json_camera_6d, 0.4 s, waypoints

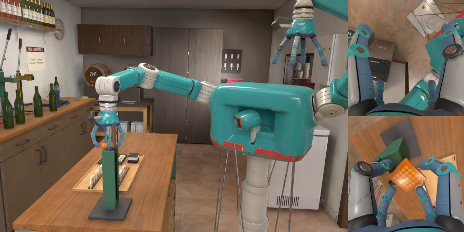R -245 103 1046, -4 99 16, -32 -16 93, 58, tips 0 -36 123, 35 0 123, 0 35 123, -36 0 123. L 393 -172 892, -2 98 21, -82 -13 56, 126, tips 0 73 123, 73 0 123, 0 -73 123, -73 0 123. Base. Camera 574, 2 -98 -20
{"right": {"position": [-0.245, 0.103, 1.046], "rotation": [-0.947, 0.014, -0.320, -0.318, -0.159, 0.935], "gripper": 0.058, "thumb": [0.000, -0.036, 0.123], "index": [0.035, 0.000, 0.123], "middle": [0.000, 0.035, 0.123], "ring": [-0.036, 0.000, 0.123]}, "left": {"position": [0.393, -0.172, 0.892], "rotation": [-0.575, 0.157, -0.803, -0.818, -0.133, 0.560], "gripper": 0.126, "thumb": [0.000, 0.073, 0.123], "index": [0.073, 0.000, 0.123], "middle": [0.000, -0.073, 0.123], "ring": [-0.073, 0.000, 0.123]}, "base": [0.000, 0.000, 0.000]}

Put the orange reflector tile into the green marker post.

{"right": {"position": [-0.245, 0.071, 1.042], "rotation": [-0.949, 0.017, -0.316, -0.314, -0.156, 0.936], "gripper": 0.031, "thumb": [0.000, -0.024, 0.122], "index": [0.021, 0.000, 0.121], "middle": [0.000, 0.021, 0.121], "ring": [-0.021, 0.000, 0.121]}, "left": {"position": [0.393, -0.172, 0.892], "rotation": [-0.575, 0.157, -0.803, -0.818, -0.133, 0.560], "gripper": 0.126, "thumb": [0.000, 0.073, 0.123], "index": [0.073, 0.000, 0.123], "middle": [0.000, -0.073, 0.123], "ring": [-0.073, 0.000, 0.123]}, "base": [0.000, 0.000, 0.000]}
